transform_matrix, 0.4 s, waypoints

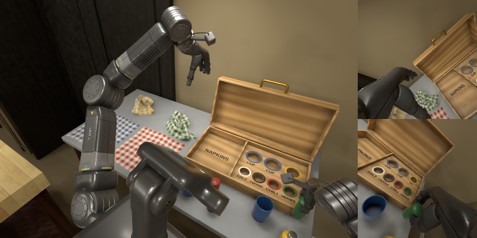R 469 -237 131, 0 1 -100, 99 11 0, 29, tips 15 24 124, 24 67 125, 6 68 125, -10 42 56, -22 42 51. L 549 223 391, 0 0 -100, -100 0 0, 96, tips 15 12 123, 21 -106 124, 4 -106 125, -13 -107 122, -28 -104 102. Base. Camera -24 -144 724, 61 49 -62, 62 -78 -1
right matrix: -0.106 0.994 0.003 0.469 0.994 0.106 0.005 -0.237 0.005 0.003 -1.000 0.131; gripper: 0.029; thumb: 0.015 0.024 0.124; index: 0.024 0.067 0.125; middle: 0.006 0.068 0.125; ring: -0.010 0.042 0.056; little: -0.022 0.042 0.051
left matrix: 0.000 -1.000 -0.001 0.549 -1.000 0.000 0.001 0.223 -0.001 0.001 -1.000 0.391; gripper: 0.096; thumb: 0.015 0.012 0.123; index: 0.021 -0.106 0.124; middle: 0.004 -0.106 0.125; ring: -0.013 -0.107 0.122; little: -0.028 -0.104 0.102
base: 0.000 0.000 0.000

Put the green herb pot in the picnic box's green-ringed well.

right matrix: -0.099 0.995 -0.002 0.536 0.995 0.099 -0.003 -0.211 -0.003 -0.002 -1.000 0.137; gripper: 0.014; thumb: 0.017 0.043 0.119; index: 0.022 0.056 0.122; middle: 0.006 0.059 0.122; ring: -0.010 0.043 0.056; little: -0.021 0.041 0.052
left matrix: 0.000 -1.000 -0.001 0.550 -1.000 0.000 0.000 0.223 0.000 0.001 -1.000 0.390
